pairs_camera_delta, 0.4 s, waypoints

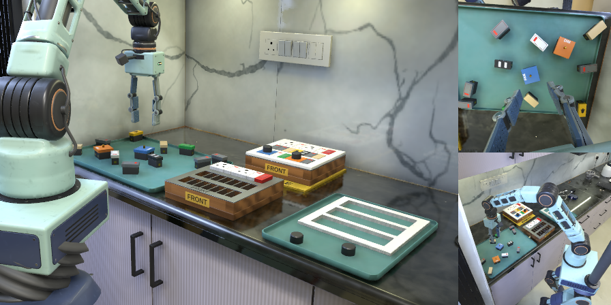R -238 -104 1396, -3 96 28, -92 -14 36, 56. Base. Camera 421, 3 -96 -28

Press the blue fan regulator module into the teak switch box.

position x=+0 y=+13 z=-5 rotation rx=+0.0 ry=+0.1 rz=+0.0
